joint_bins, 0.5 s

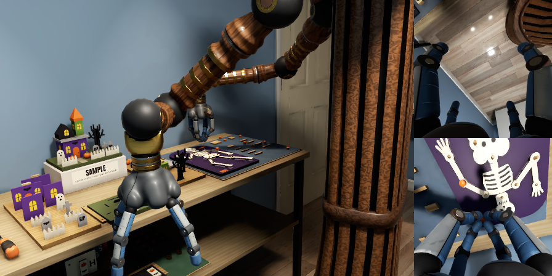R joints 54 60 -92 85 60 -85 23, 713 -335 77, 1 0 -100, 98 17 1, 10, tips 0 -15 178, 14 0 178, 0 14 177, -15 0 178. L joints -2 51 105 127 -50 -102 -35, 216 618 127, 0 0 -100, 0 -100 0, 195, tips 0 110 179, 110 0 179, 0 -110 179, -110 0 179. Torso joints 481. Base. Camera -286 1164 559, 52 -81 -26, -85 -53 -4

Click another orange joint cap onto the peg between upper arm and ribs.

134 121 118 148 120 126 145 0 128 128 128 128 128 128 128 128 128 128 128 128 128 128 129 128 129 129 128 255 128 128 128 128 128 128 128 128 128 128 128 128 129 128 128 128
